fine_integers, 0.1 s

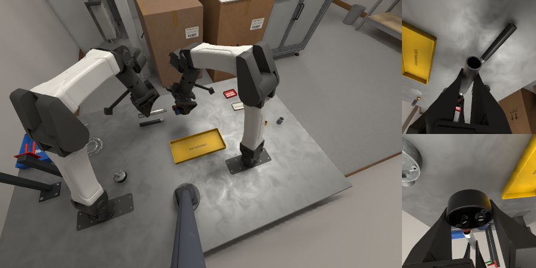R 365 -104 96, -10 50 -86, -98 -18 1, 64. L 356 64 131, -9 -28 -96, 97 21 -15, 19. Camera -96 -22 630, 48 -17 -86, -33 -94 0
36486,-10418,9561,-21103,17651,5865,6441,35609,6401,13068,18678,23574,-4184,1906

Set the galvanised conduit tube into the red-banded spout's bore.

36489,-10421,9560,-21102,17653,5865,5437,35567,5396,12829,18764,23417,-4295,906
